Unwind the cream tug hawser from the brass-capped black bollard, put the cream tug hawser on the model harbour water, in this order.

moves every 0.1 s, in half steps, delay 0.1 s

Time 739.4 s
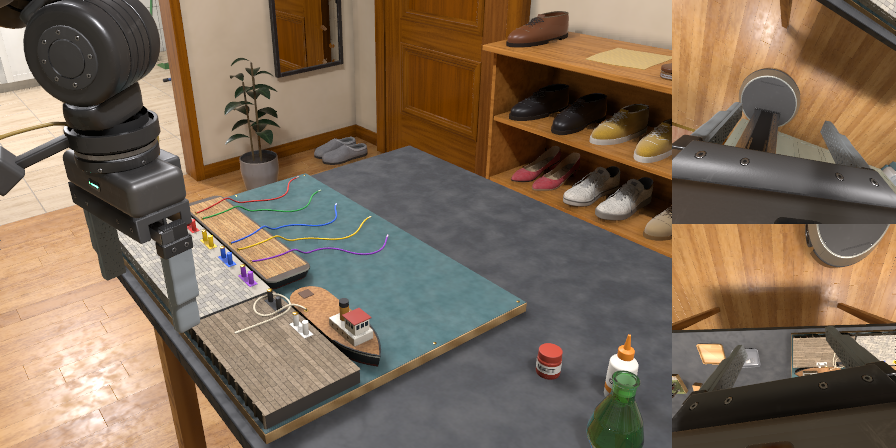C527 R454577374500600500430500571110e417496325 L365589450500600500571500429110e335500502

hold
B503500505
B509500518
R502500504 L500500503 B518501536
B526501553
R503500513 B532502564
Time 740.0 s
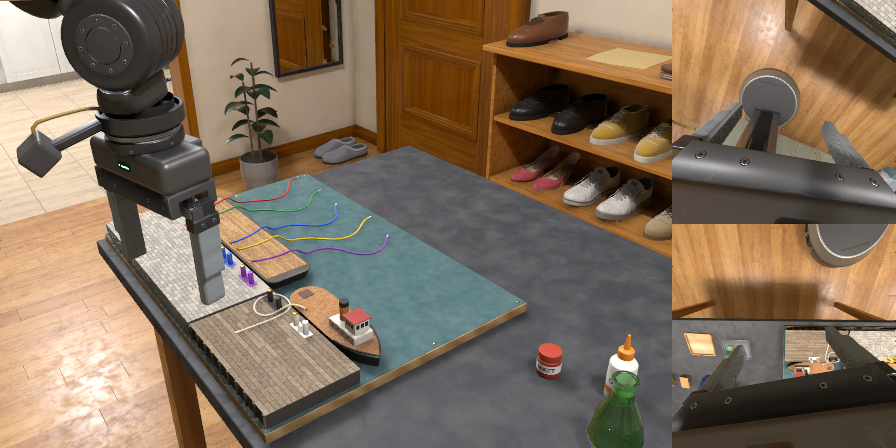C527 R459577387500600501425499566110e423496333 L365589457500600501575500434110e333500506

L501502508 B534502569
R497498503 B534502569
B531502562
B527501552
B519501536
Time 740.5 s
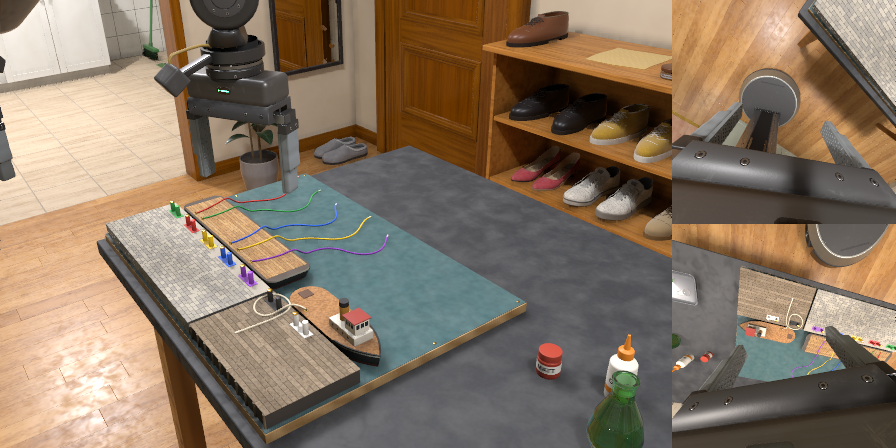C527 R470577443500600500411500546110e450496385 L361590487500600500589500455110e317500527

R499500494 B510500519
hold
R499498489
R499498492 L501498493
hold
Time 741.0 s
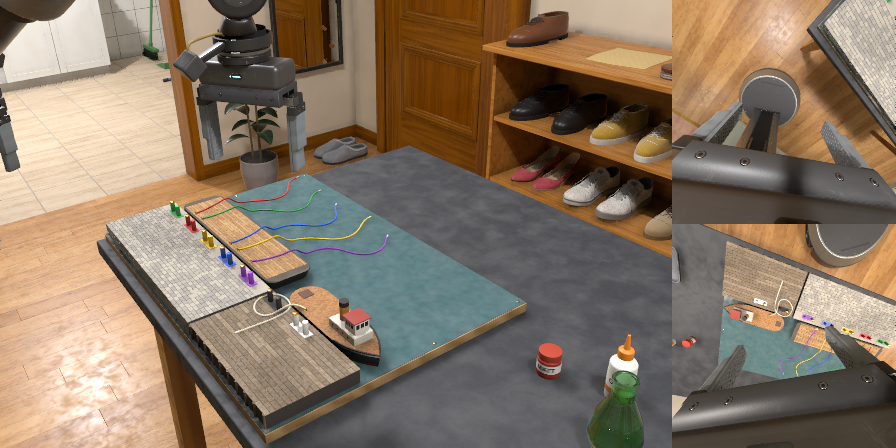C527 R470577449500600500410500543110e452496391 L360589490500600500591500457110e315500529

hold
hold
hold
hold
hold
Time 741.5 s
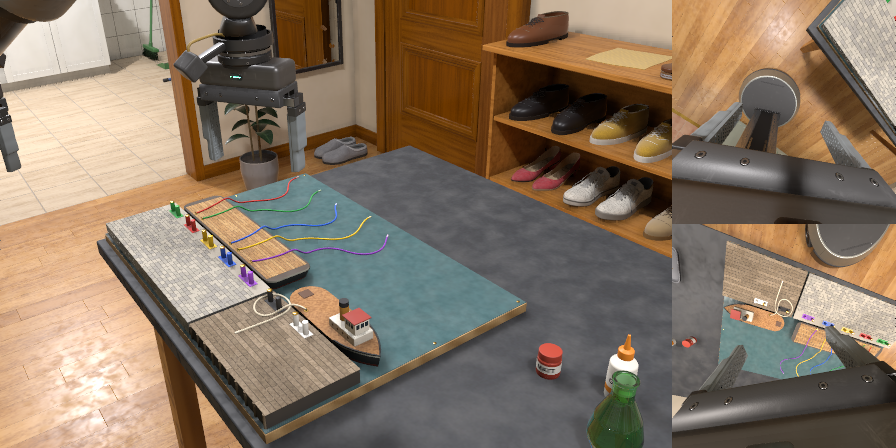C527 R470577449500600500410500543110e452496391 L361589491500600500591500458110e315500529

L499500502
R499500502500500500460
R497512497500496500460e497498500 L500500500
R492526494500490500460e496494502
R488550490498480499460e506508499
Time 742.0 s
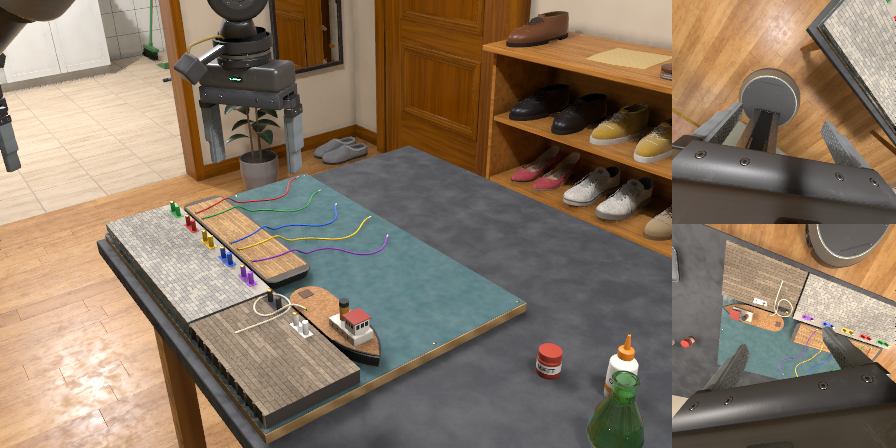C527 R470578449500600500409500541095e452496391 L361589491500600500591500458110e315500529

R485570490500470500460e519526495
R480588489500456500460e531546494
R482598488500446500460
R482602488500440500466
R483604489500440500500
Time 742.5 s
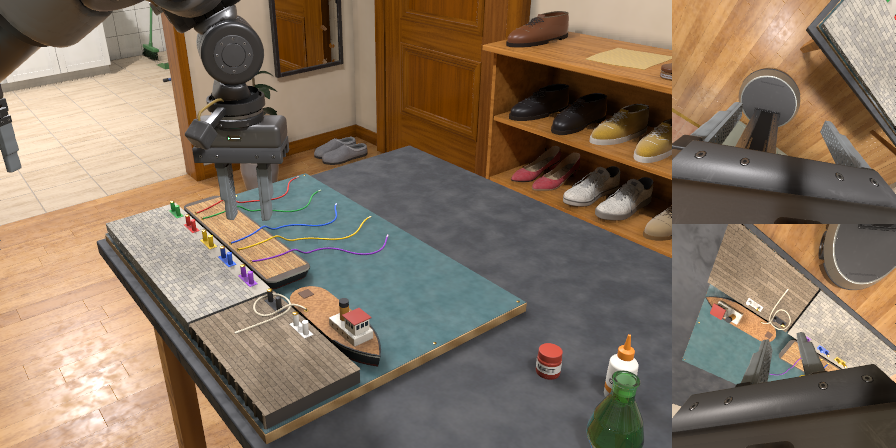C527 R466597447500600500400500510029e457503390 L361590491500600500591500458110e315500529

R485598493500446500500
R488590493500456500500
R491574495500470500500
R495554496500484500500
R497530500
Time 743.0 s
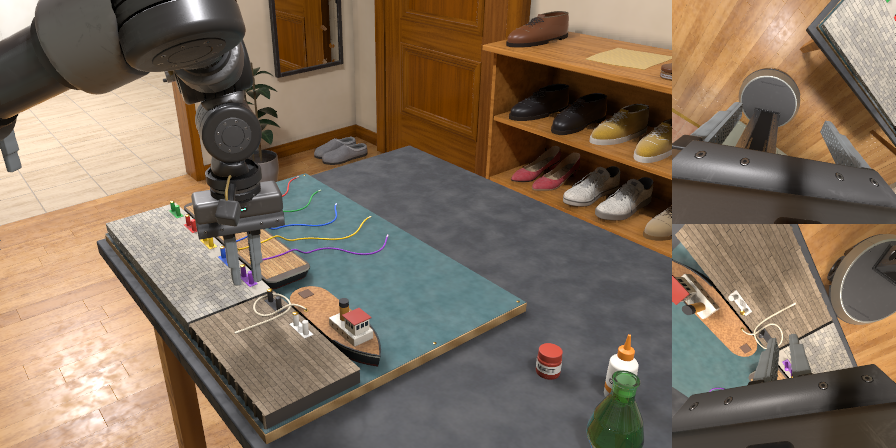C527 R463619445500600499404500473016e465517393 L361590491500600500591500458110e315500529

hold
hold
hold
hold
R500502500
R502506501502498501500
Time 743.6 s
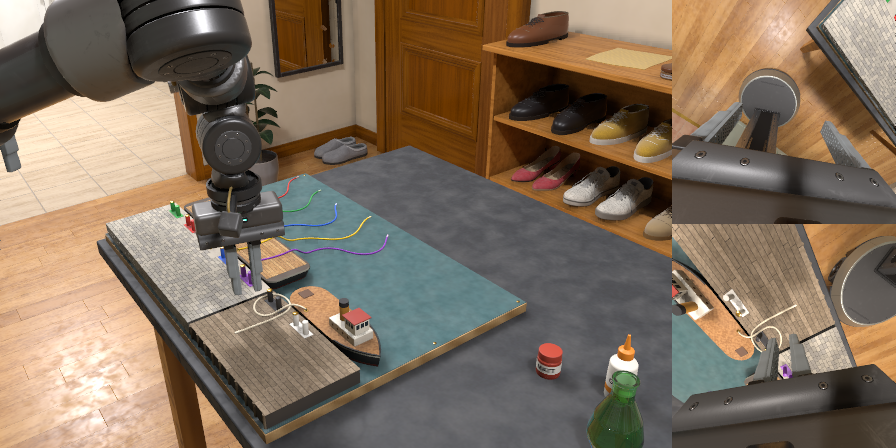C527 R463621445500600499404500471016e466519394 L361590491500600500591500458110e315500529

R502508504
R503510505
R503510505501500498500
R502512504
R501510506500498500500
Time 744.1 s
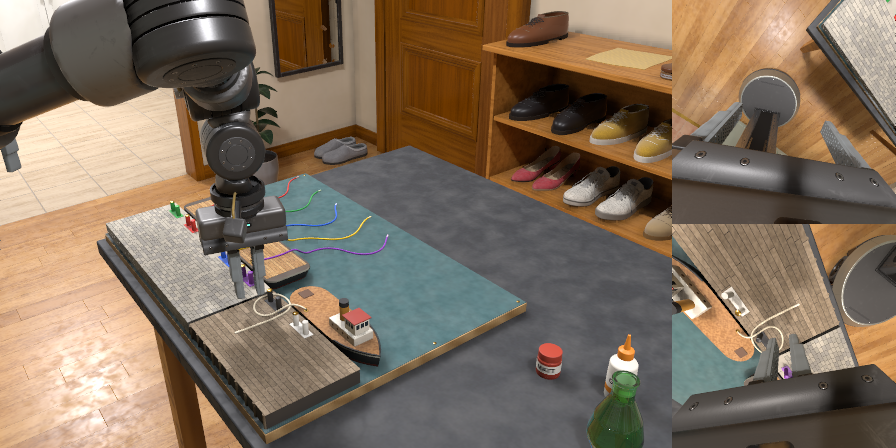C527 R464624446500600501404500470016e467521394 L361590491500600500591500458110e315500529

R502512504500498500500
R502512504
R502512501
R502512501500498500500
R500512500
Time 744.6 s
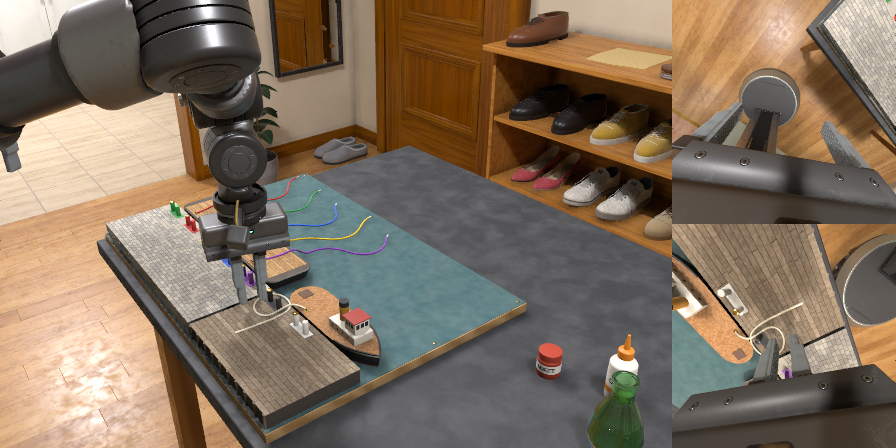C527 R464627447500600500405500470016e468523396 L361590491500600500591500458110e315500529

R499512502
R499512502
R499512502
R500512500
R500512500
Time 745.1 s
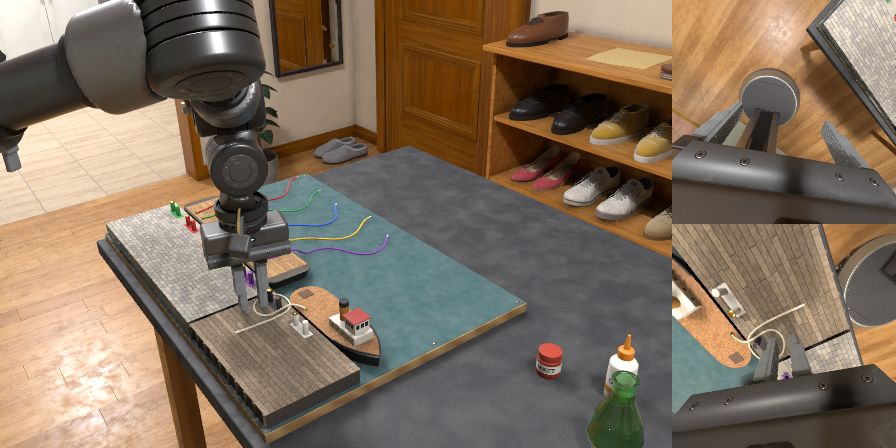C527 R464630447500600500405500469016e469524397 L361590491500600500591500458110e315500529

R500512500
R498512499
R500512500
R500512500
R500500500
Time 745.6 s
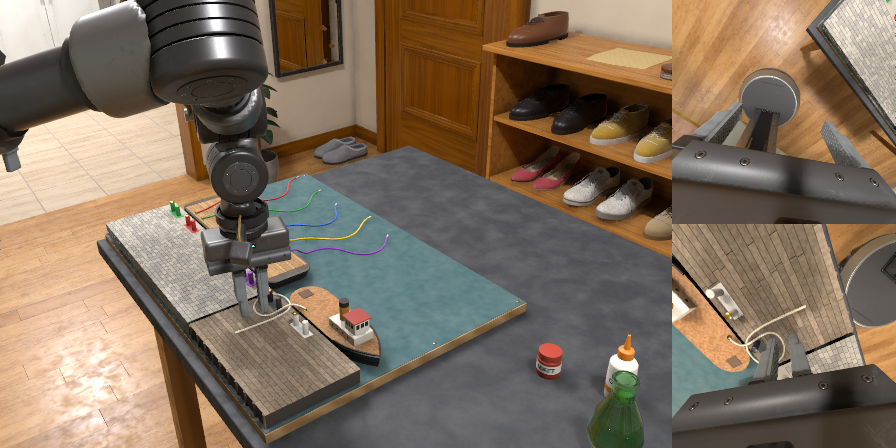C527 R464632447500600500405500469016e469526398 L360589491500600500591500458110e315500529

hold
hold
hold
hold
hold
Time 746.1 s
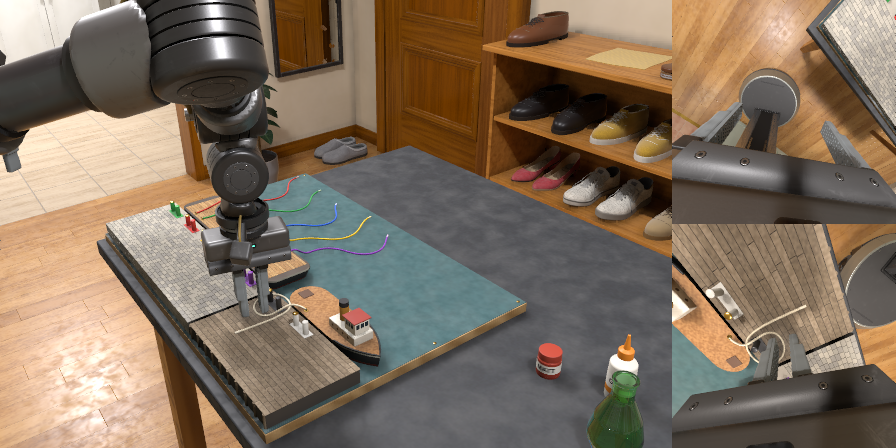C527 R464632447500600500405500469016e469526398 L361590491500600500591500458110e315500529

R500500500500500500484
hold
hold
hold
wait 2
R500490500
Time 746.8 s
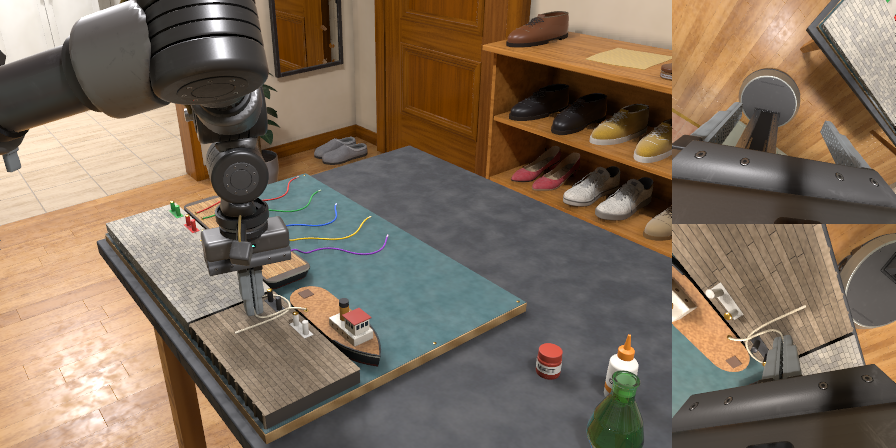C527 R464632447500600500405500469002e469526398 L361589491500600500591500458110e315500529

R500474500
R505456504
R511440509
R527440517498500499500
R544450525
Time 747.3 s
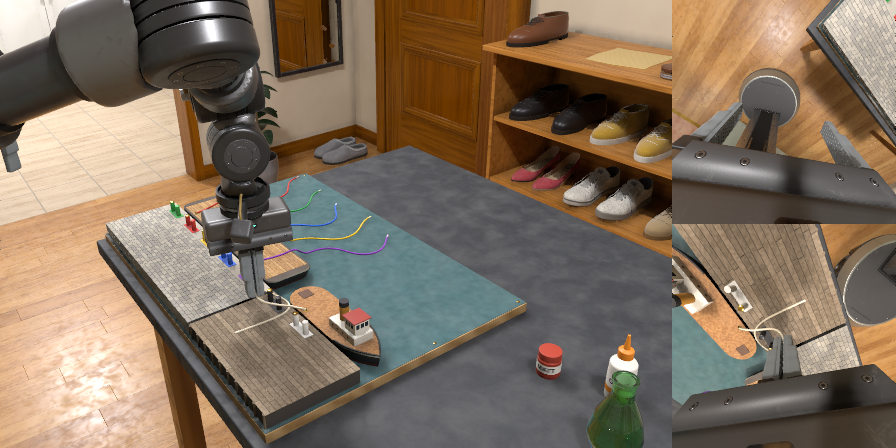C527 R466623448500600501405500469002e468522396 L361589491500600500591500458110e315500529

R559472532
R565492534
R565514534
R559532532
R548544526
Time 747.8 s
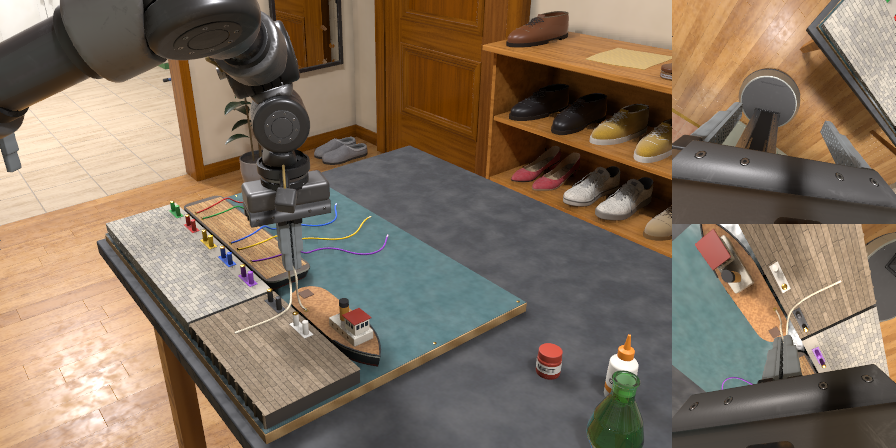C527 R480620455500600500405500469002e467517404 L361590491500600500591500458110e315500529

R533550519
R521548512
R512540504
R506526502
hold
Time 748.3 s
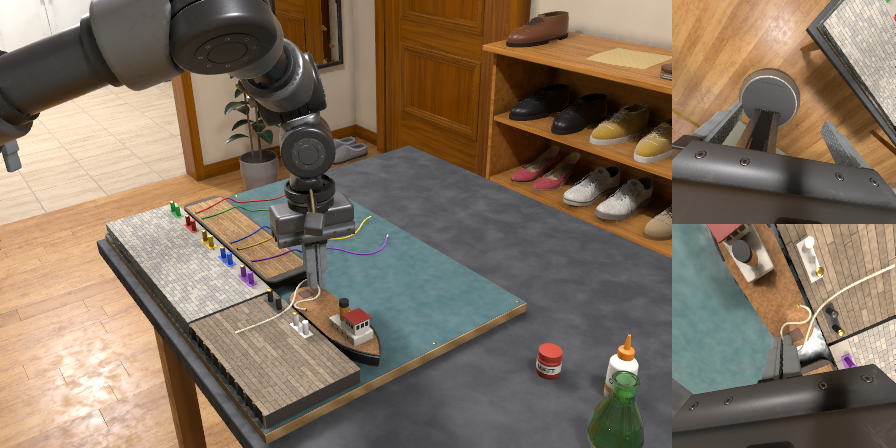C527 R487631459500600500405500469002e470522413 L361590491500600500591500458110e315500529

hold
hold
R498500499
hold
R500500500500500500528
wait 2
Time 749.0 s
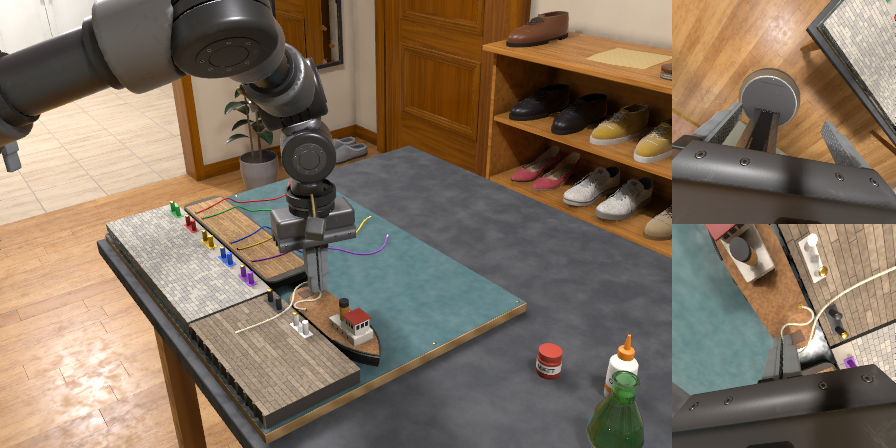C527 R487631459500600500405500469009e470523413 L361590491500600500591500458110e315500529

hold
R498500499
hold
R498490499
R498472499
R490458490500478500500
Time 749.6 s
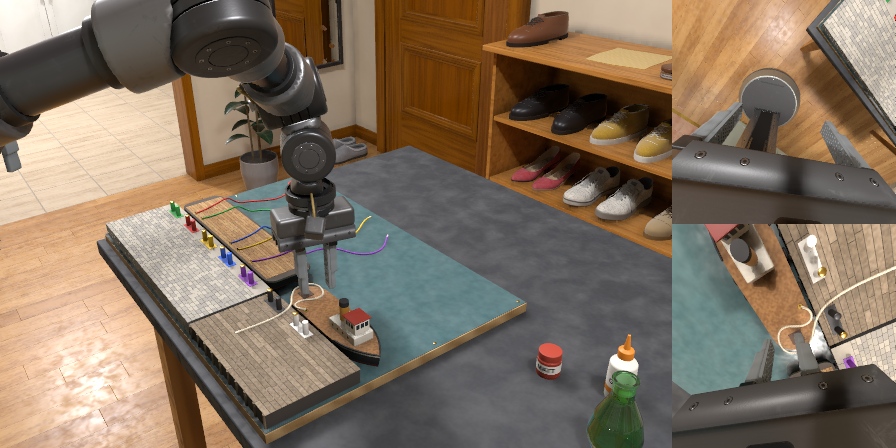C527 R487630459500600500405500469030e470523413 L361590491500600500591500458110e315500529

R474452471499444502500
R461456459499412502500
R457468452500396500500
R457482455500392500500
R458492456499390502500
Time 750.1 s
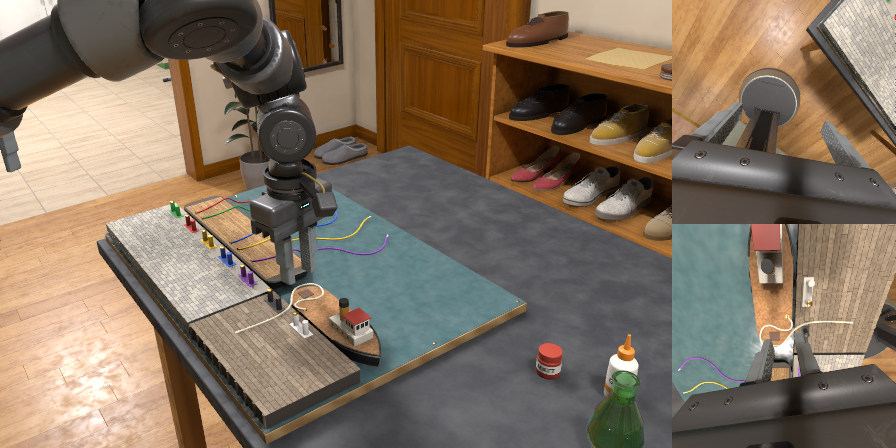C527 R480621451500600500438500422030e467516403 L361589491500600500591500458110e315500529

R457498460499390502500
R456504459500388500500
R453514457500392500500e490492471
R448526453500392500500
R453538459499414502500
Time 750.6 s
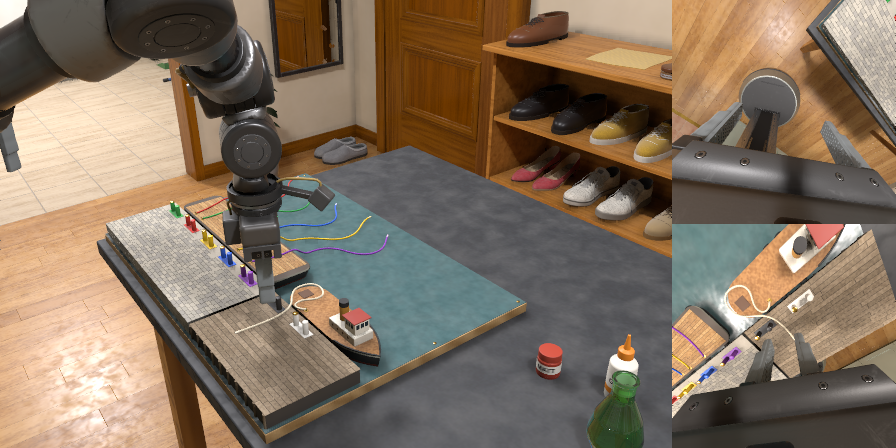C527 R469622441500600500524500403030e464514394 L361589491500600500591500458110e315500529

R463544473500452500500
R477542484500482500500
R489534491
R495520496
R498508499
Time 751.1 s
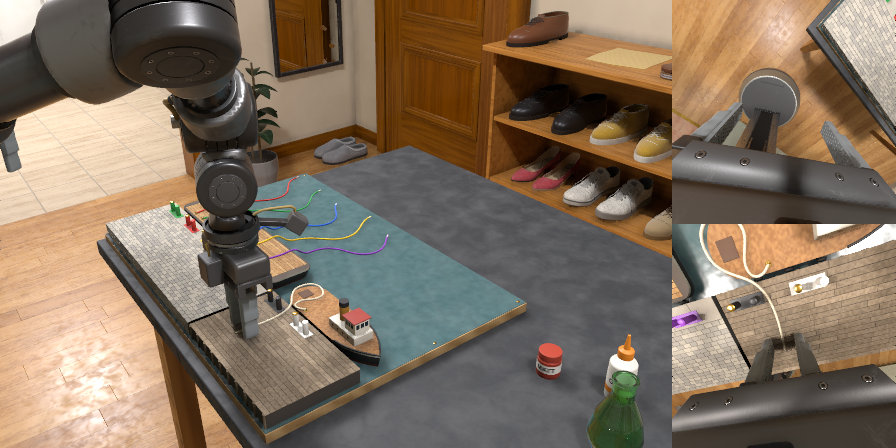C527 R462632436500600500553500415030e466520390 L361590491500600500591500458110e315500529

hold
hold
R500500500500500500470
hold
hold
hold
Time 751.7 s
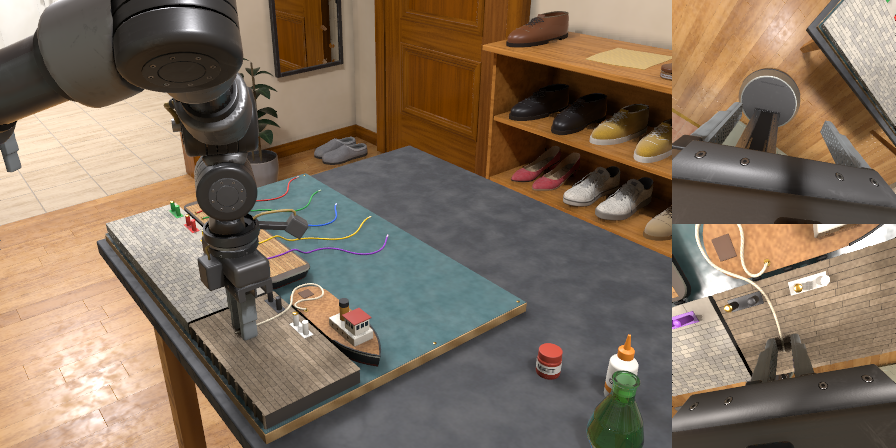C527 R462632436500600500552500415006e466520390 L361589491500600500591500458110e315500529

R499500502
hold
R499490502
R498472499
R503446500498504499500
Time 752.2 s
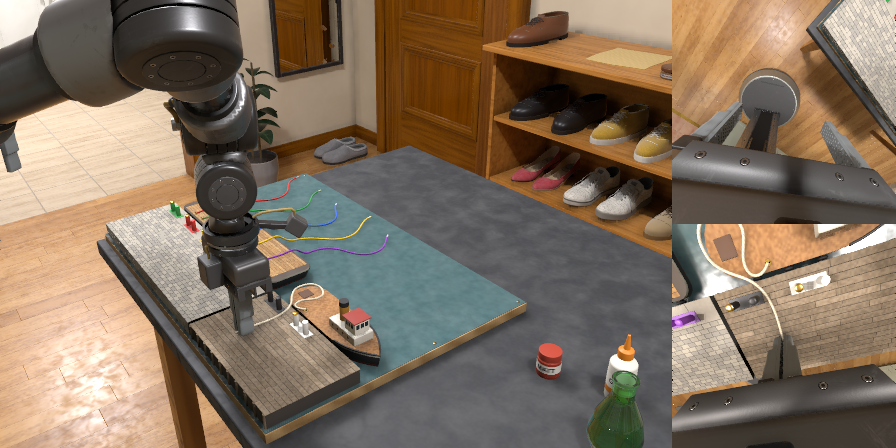C527 R462631436500600500552500415002e466520391 L361590491500600500591500458110e315500529

R510422503498510499500
R526406513500522500500
R544404522500534500500
R560412533500548500500
R574424545500558500500
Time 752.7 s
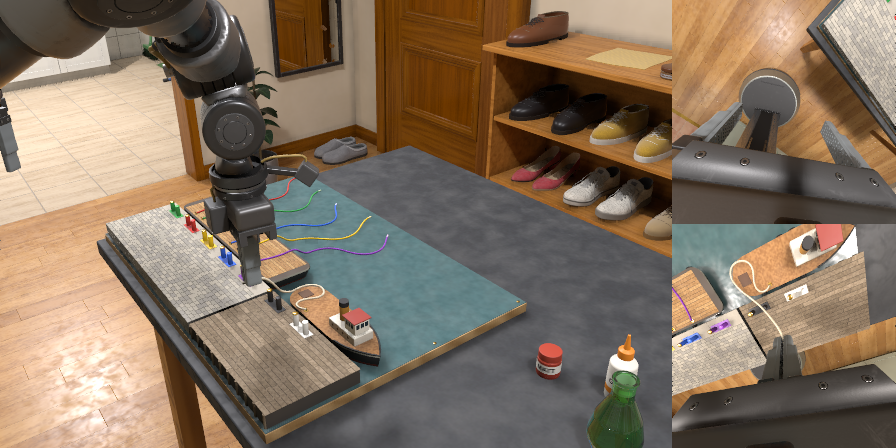C527 R468611438500600500537500407002e458506389 L361589491500600500591500458110e315500529

R582440554503564497500
R587454558505566494500
R587468558509566489500
R584478555513566487500
R584488555517568485500
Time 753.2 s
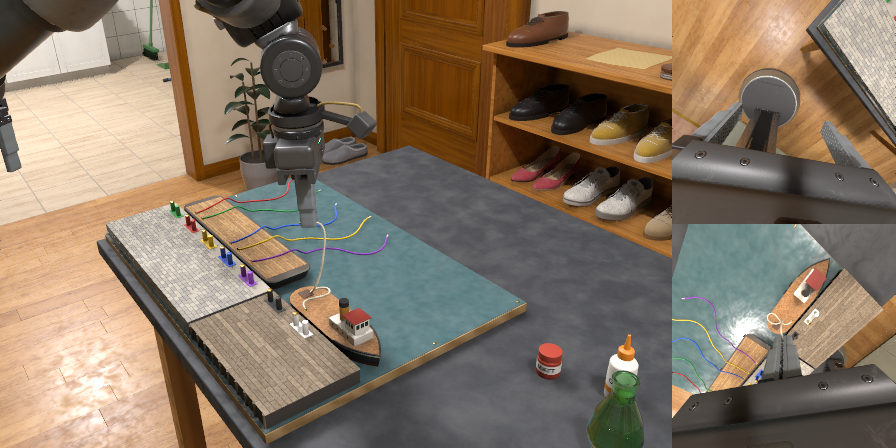C527 R488599451505600503485503401002e458501399 L361590491500600500591500458110e315500529

R584496555520568485500
R584508552523566485500
R584516552524564486500
R583530549527562486500
R582546548530562488500
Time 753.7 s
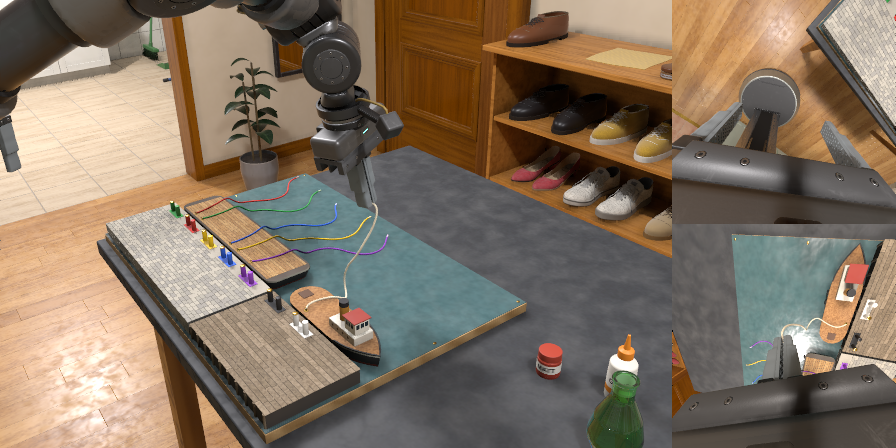C527 R508600464519597513437522426002e463507406 L361590491500600500591500458110e315500529

R580564544533562488500
R575578538534558489500
R564590529533550488500
R552598522532542490500
R537594512523530490500
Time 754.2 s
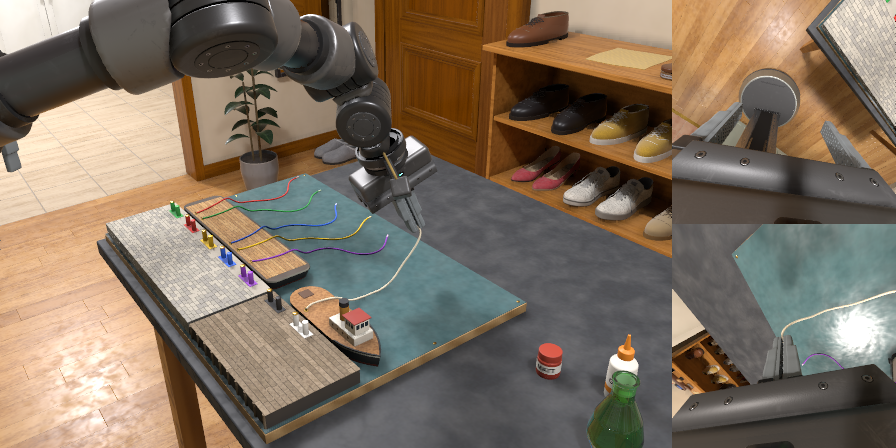C527 R526617474536590524414542471002e470523411 L361590491500600500591500458110e315500529

R526582503515516491500
R514564501509504492500
R507548498505500494500
R501530498
R501514498
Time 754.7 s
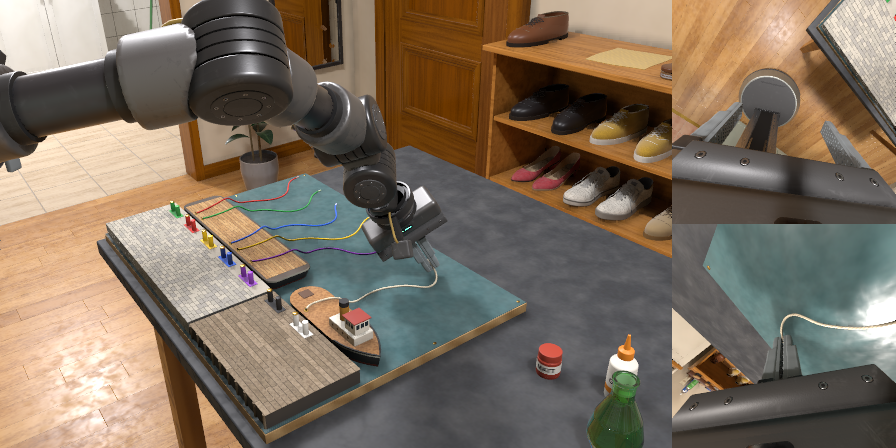C527 R531634474544585528414549485002e473535413 L361590491500600500591500458110e315500529

hold
hold
hold
R498500499501500498500
R498500499501500498540
R498496499500500500540
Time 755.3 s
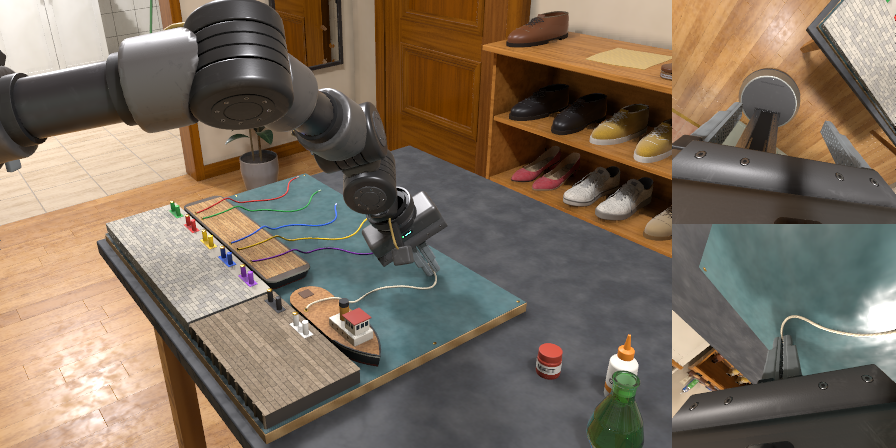C527 R531635474544585529414550485002e474537413 L361590491500600500591500458110e315500529

R499490502500500500540
R499480502500500500540
R497470497500500500536
R495456496
R491444492
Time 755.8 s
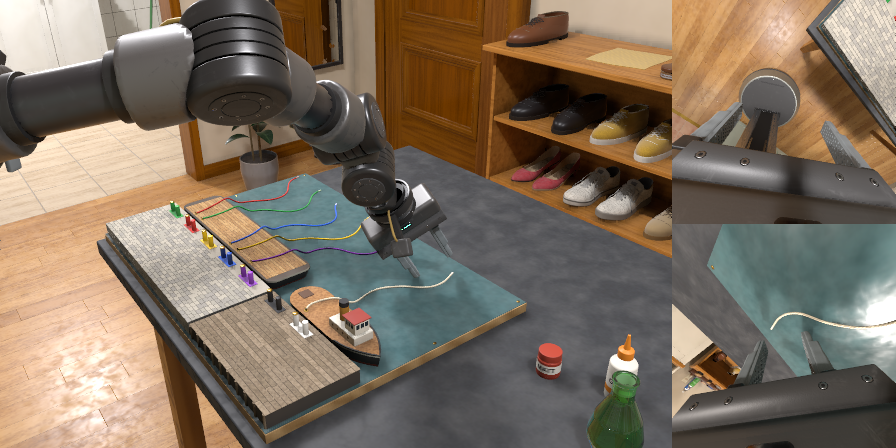C527 R531631474544585529414550485056e473535412 L361590491500600500591500458110e315500529

R485430490
R480422486
R476424486e486466460
R475434483
R479448485
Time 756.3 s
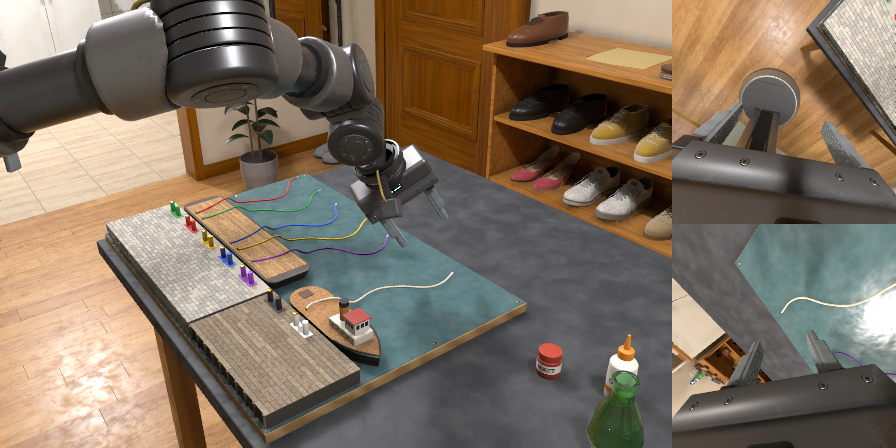C527 R526614471544585529414550485060e471528402 L361590491500600500591500458110e315500529

R483462489
R489480494
hold
R498498499
hold
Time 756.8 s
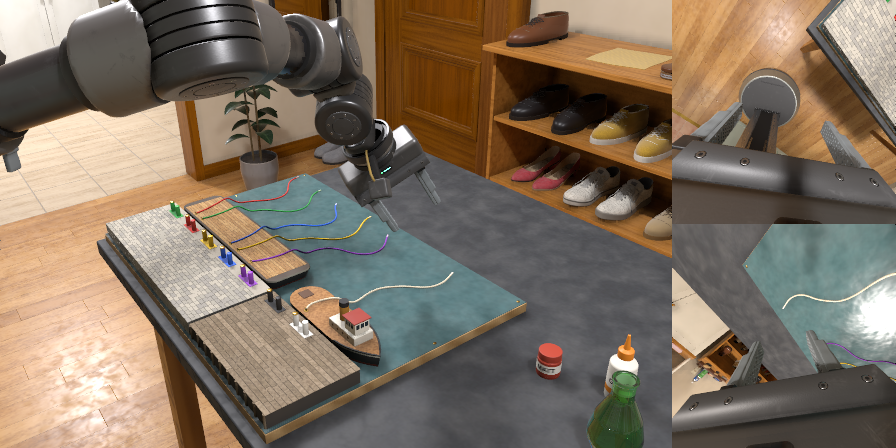C527 R524608469544585529414550485060e469525397 L361589491500600500591500458110e315500529

hold
hold
hold
hold
hold
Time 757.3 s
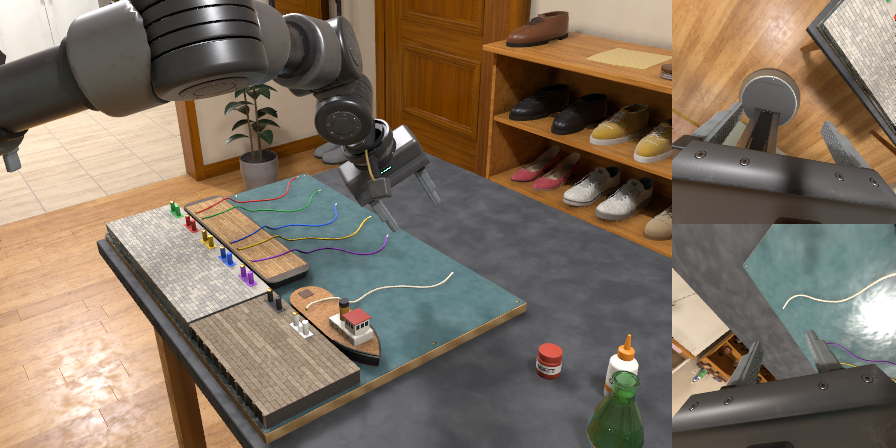C527 R523607469544585529414549485060e469525397 L361590491500600500591500458110e315500529

hold
hold
hold
hold
hold
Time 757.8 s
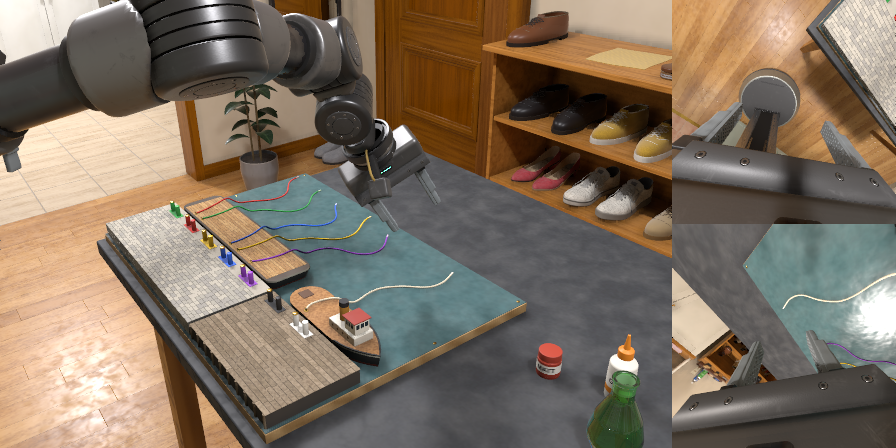C527 R523607469544585529414549485060e469525397 L361590491500600500591500458110e315500529

done
